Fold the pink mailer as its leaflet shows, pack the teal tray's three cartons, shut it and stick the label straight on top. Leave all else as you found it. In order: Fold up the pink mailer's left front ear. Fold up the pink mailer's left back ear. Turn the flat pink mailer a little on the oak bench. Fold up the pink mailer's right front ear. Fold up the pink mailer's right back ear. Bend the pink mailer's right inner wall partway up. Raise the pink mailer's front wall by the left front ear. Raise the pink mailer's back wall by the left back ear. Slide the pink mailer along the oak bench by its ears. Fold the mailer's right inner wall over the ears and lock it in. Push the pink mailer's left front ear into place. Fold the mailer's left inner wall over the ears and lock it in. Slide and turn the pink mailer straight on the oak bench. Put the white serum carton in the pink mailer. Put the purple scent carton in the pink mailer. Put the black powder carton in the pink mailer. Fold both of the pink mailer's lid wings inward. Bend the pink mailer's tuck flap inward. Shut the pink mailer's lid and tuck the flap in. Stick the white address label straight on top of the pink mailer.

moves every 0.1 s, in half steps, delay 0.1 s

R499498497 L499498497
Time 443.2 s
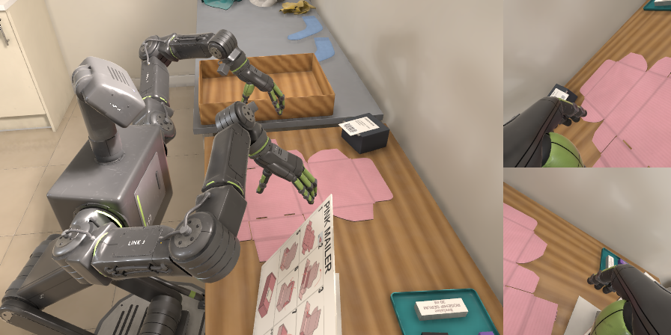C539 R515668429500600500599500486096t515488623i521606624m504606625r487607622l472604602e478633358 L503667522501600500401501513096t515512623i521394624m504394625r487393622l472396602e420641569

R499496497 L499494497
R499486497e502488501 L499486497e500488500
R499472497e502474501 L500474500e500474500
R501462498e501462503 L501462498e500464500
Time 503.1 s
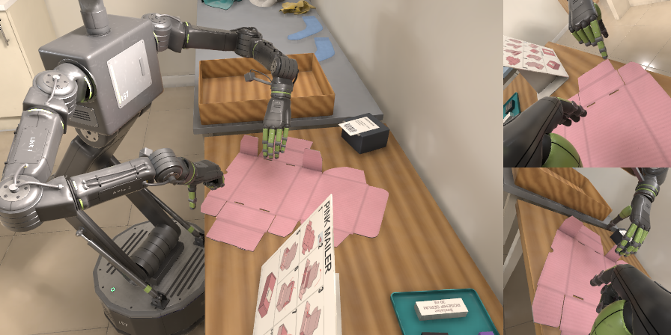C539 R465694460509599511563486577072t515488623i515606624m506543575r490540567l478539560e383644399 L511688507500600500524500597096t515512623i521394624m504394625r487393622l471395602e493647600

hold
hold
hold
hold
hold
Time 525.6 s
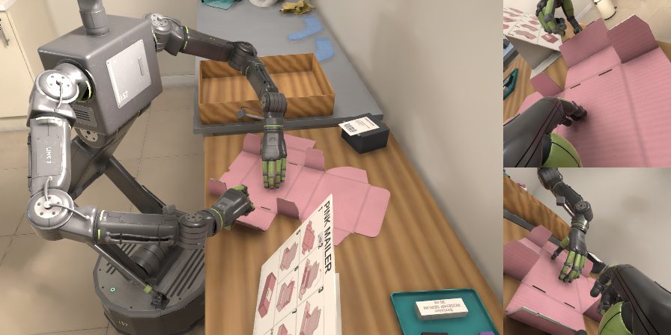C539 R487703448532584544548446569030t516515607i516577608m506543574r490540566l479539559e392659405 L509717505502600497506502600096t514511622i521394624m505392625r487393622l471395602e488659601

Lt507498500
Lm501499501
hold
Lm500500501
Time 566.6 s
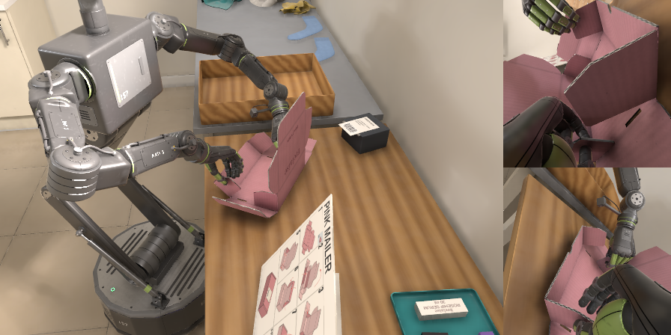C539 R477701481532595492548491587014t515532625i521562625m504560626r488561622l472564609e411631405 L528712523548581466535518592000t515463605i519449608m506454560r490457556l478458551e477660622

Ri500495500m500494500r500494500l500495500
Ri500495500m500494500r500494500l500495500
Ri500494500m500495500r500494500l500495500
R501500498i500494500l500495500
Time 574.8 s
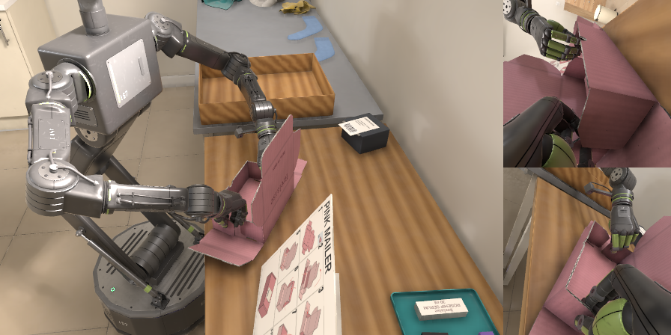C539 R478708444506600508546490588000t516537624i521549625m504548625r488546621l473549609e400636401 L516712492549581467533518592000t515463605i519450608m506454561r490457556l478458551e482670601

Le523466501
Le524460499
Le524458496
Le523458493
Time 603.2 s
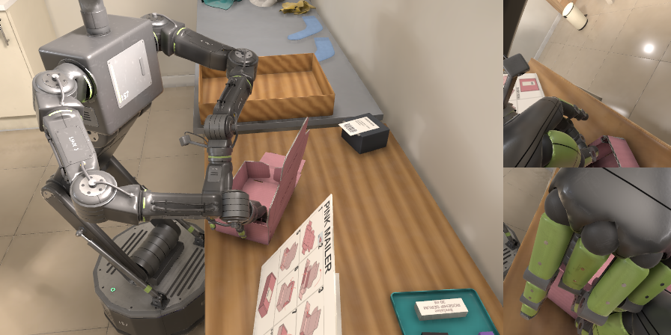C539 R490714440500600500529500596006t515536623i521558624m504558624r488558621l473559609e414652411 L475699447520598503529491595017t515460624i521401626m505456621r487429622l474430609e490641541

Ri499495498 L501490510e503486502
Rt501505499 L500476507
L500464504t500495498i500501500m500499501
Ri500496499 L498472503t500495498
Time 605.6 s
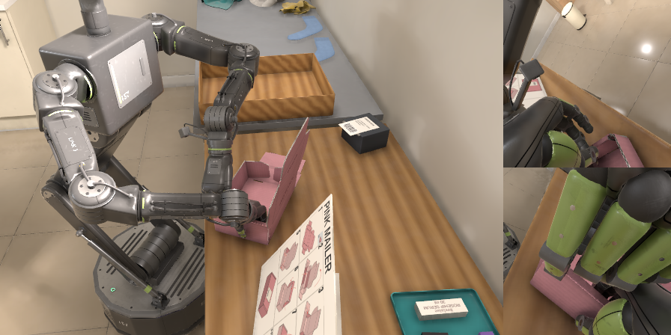C539 R490714440500600500529500596003t515538623i520556624m504555624r488555620l473555609e413651411 L476694448520598505529489595007t515461624i521427625m504450625r487449622l473447609e491637542

Li500504500
Lt500501500i500504500
Li500504500
L500496504i500504500
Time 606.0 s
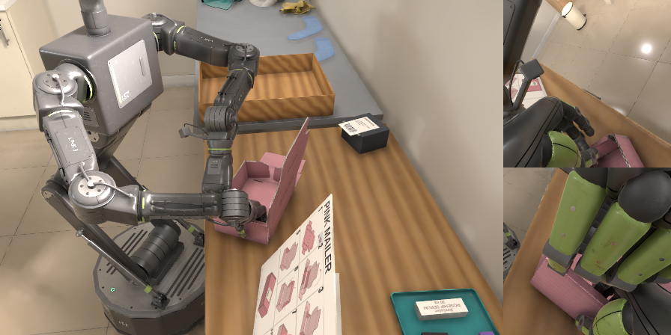C539 R490714440500600500529500596003t515538623i520556624m505555624r488555620l473555609e413651411 L476694448519598505529489595006t515462624i521433625m504450625r487449622l473447609e491637542

Lt500501500i500504500
Li500504500
Li500504500
Li500504500
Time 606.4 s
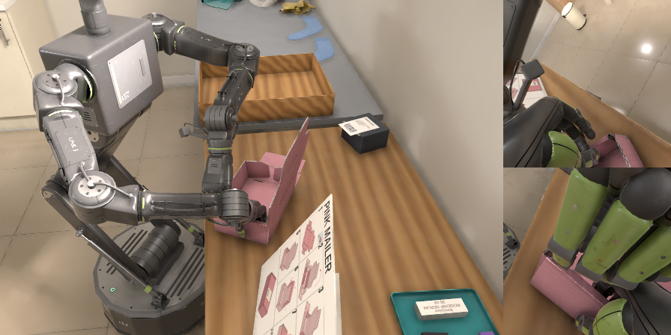C539 R490714440500600500529500596003t515538623i520556624m505555624r488555620l473555609e413651411 L476694448519598505529489595005t515463624i521438625m504450625r487449622l473447609e491637542

Rm500488493r501498499 Li500504500
L498500503i500504500
L498512503i500504500
L498524503i500504500
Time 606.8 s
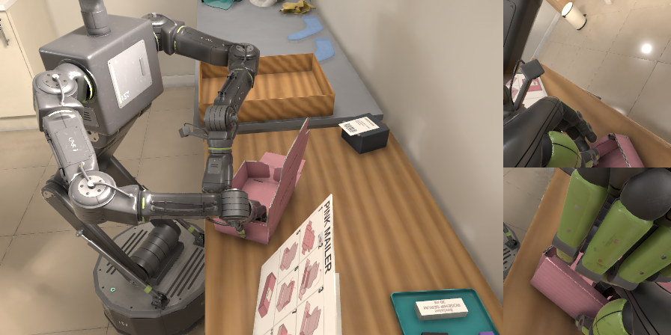C539 R490714440500600500529500596003t515538623i520556624m504555624r488555620l473555609e413651411 L476694448520598505529489595002t515464624i521443625m504450625r487449622l473447609e491637542

L496526502i500505500
L496522502i500505500
L498528506t501486496i500505498m500503498
L501534510t503471488i499511494m500507496
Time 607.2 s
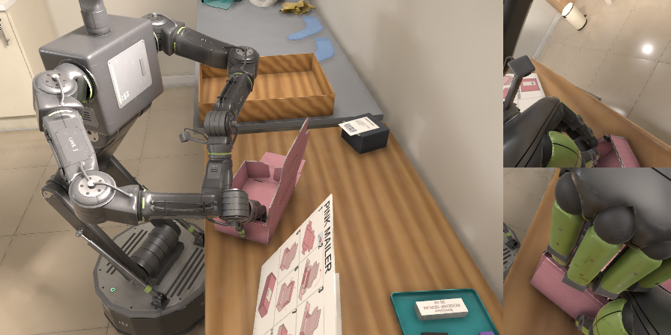C539 R490714440500600500529500596003t515538623i520556624m504555624r488555620l473555609e414651411 L475697447519598504529491595000t515464624i521450625m504450625r487449622l473447609e490640542

L501534513t506462478i499515490m501510494
Lt505472485i500510494m501507496
Lt504481491i500506498m499504498
Lt502491495i499501500m497502499
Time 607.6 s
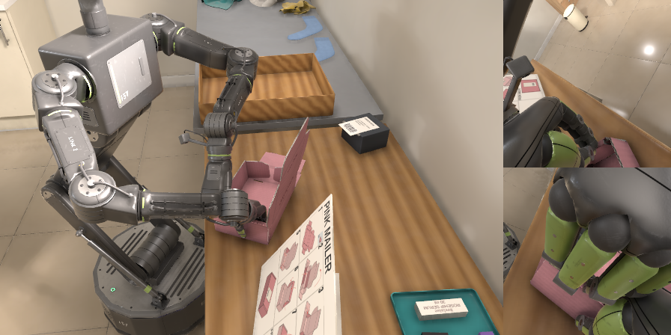C539 R489714441500600500529500596003t515538623i520556624m504555624r488555620l473555609e414652411 L475698447519598503529492595000t514457622i522452622m507452624r487449622l473447609e490641541

Lt501498499i497497502m499501500r500504500l500504500
Rt502524490i500485494m500491496r500499500 Lt503496499r500500499l499500500
Rt500507498i500495499m500497499 Lt503493498i500498501r500499500l500499500
Rt500499500i500501500m500501500r500501500l500501500 Lt503491497i500499501
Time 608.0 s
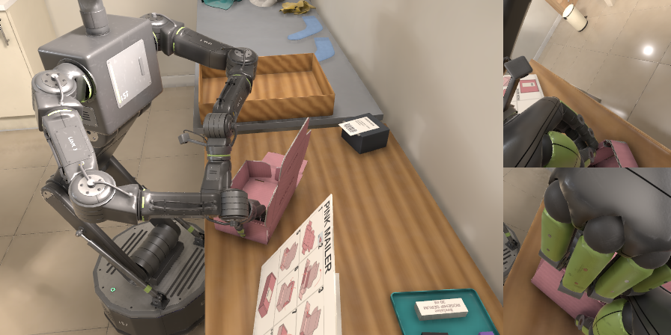C539 R489714441500600500529500596003t516538623i521557624m504555624r488555620l473555609e414652411 L474698447519598503529491595000t513460622i521453622m504451624r487451622l472449609e490641541

Rt500497500i499503500m501503500r500504500l500504500 Lt503490497
Rt500494500i499505500m500505500r500505500l500507500 Lt504488496i499500500m500502499
Rt499491500i500508500m500508500r500508501l500511500 Lt504487496i499501500
Rt499494500i500508500m500508500 Lt504486495m501503499
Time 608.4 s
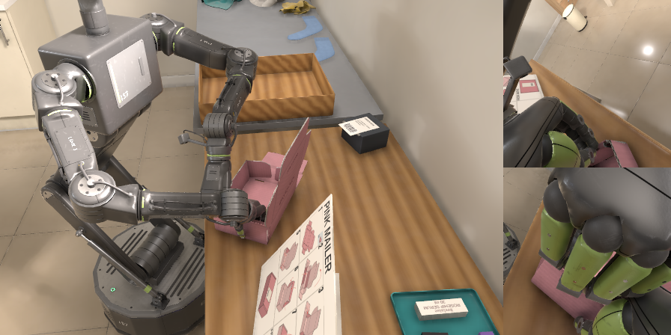C539 R489714441500600500529500596010t516535624i520561625m504559625r488558620l473558609e414652411 L474698447519598503529491595000t513459623i521454622m504452624r487449622l473447609e490641541

Ri501506500m500504500r499505501l500506500 Lt504486495i500505498
Ri501504500 Lt504486495i500506498
Ri501500500 Lt504485494m500505500r500504500l500503500
Rt500500501i500496501m500499501 L505528510t504484493i499507497m500505499l500504500
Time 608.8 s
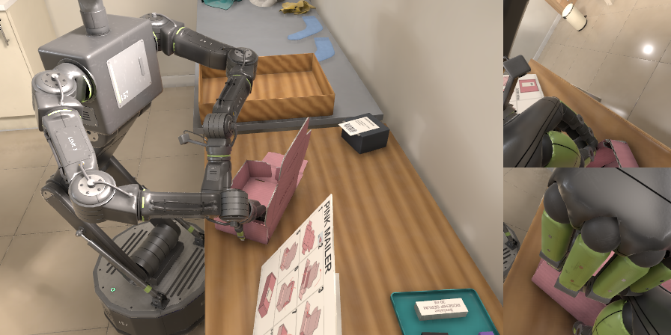C539 R489714440500600500529500596024t515529624i521570625m504567625r488565621l473568609e414652411 L475699447520598503529491595000t513458622i521451624m505451623r487449622l473447609e490641541

Rm500498501 L505534510
Ri500497500 L507540511t504486495i500505498
Ri500498499m500499500 L507540511t504484494i500505498
Ri500498499
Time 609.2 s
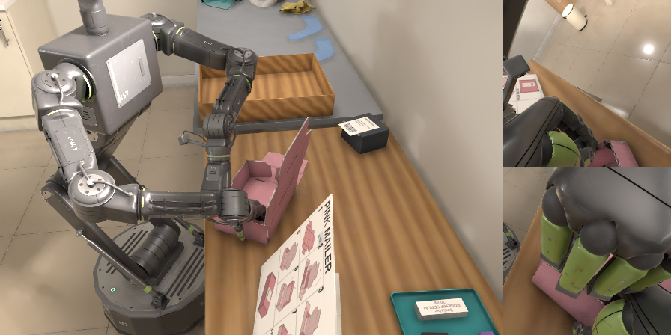C539 R489714441500600500529500596022t515529625i521567626m504565626r487565621l473568609e414652411 L475699447520598503529491595000t513458622i520451623m504452623r487453622l473451609e490641541

Ri500498499m500500499 Lt504488496i499503498m500503500
Lt503494498i500501500m500502501
Ri500497500 Lt503498500i500499501m500501502
L506540513
L506534513
Ri499497499 L506512513
L507486516
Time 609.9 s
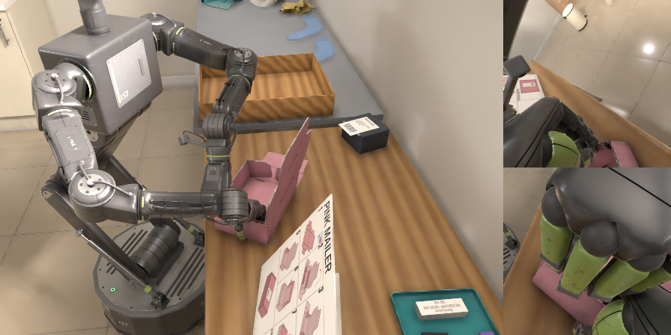C539 R489714441500600500529500596022t515529625i521566626m504566625r487565621l473568609e414652411 L475699447520598503529491595000t513459623i521450625m504453623r487453622l473451609e490641541

Ri499496499 L507458519t502496499i500501499m500499500r500496500l500496500
L510438525498498503500t502494498i500502499m500501499e517464525
Ri500498500 L523446554497496508500t502493498i500503499
Ri501499500 L538466583497494512500t502492498i499504499
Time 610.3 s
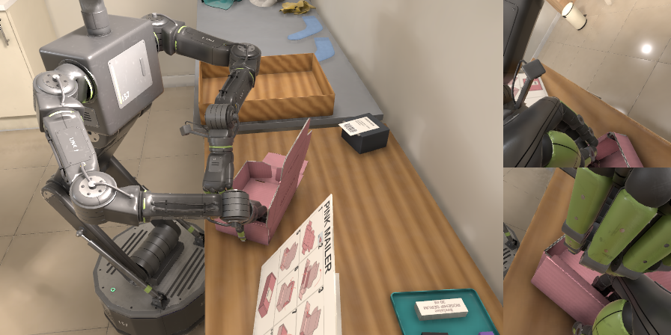C539 R490714440500600500529500596021t515529625i520564625m504565625r487566621l473568609e414651411 L477691450519598505528490595000t514458623i521449624m504451625r487450622l473448609e492636545

L546480595496494514500t502491497i499505498m501502499
Ri501500500 L549486599496494514500t502491497
L548486596496494514500t503489496i500506497m500503498e513506607
L549488595496494514500t502498499i500502499m500501499e505502605
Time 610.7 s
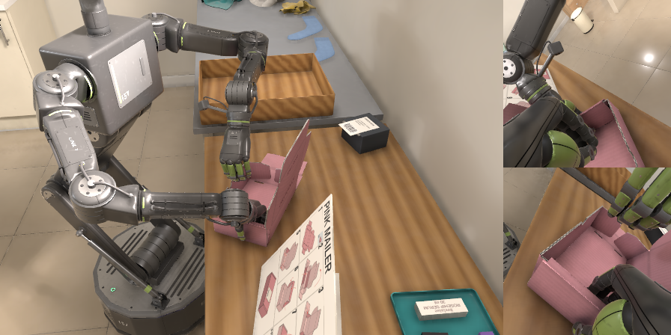C539 R490714440500600500529500596021t515528625i521564625m504565625r487566621l473568609e413651411 L486686470509600502525496597000t514457623i521449625m504451625r487449622l473447609e498637566

Ri500501500 L550494593495494511500t502500500i500501500m500500499
L556502592495496508500t501501500i500501500m501500500
L558510588493498507500i500501500m500501500
L561514588492500505500m500501500
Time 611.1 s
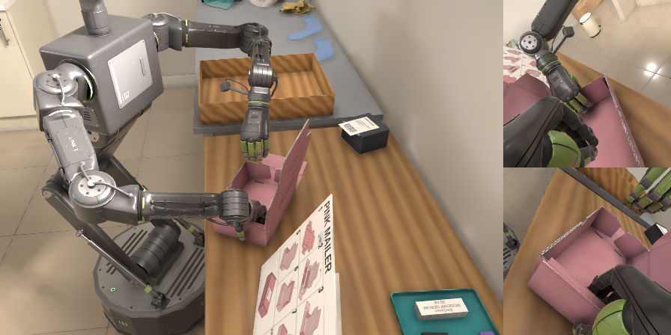C539 R490714440500600500529500596022t515528625i521565625m504565625r487566621l473568609e413651410 L497685490501600498521502598000t514458623i521449625m504450625r487449622l473447609e498638589

L562518586492500502500
L563520584492500502500t501498500e477508563
Rt500500499 L562520582492500502500
Ri499500499 L560518578492500502500
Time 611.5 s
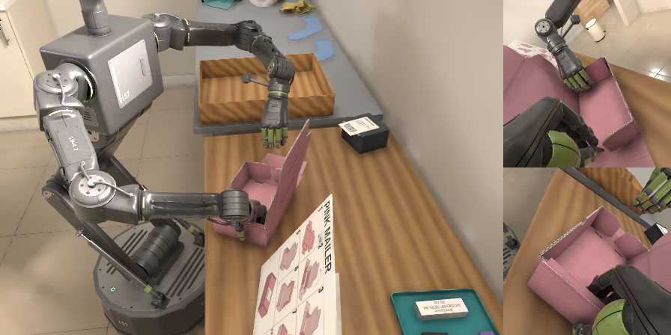C539 R490714441500600500529500596022t515528625i521565625m504565625r487566621l473568609e413651411 L511689508498600492520509598000t514459623i521449625m504451625r487449622l473447609e493642605

L548514566494500501500
Ri499499500 L536510548496500500500
Rt500504499i500499500r500495500l500495500 L519506526
Rt501510498i500495499m500498499
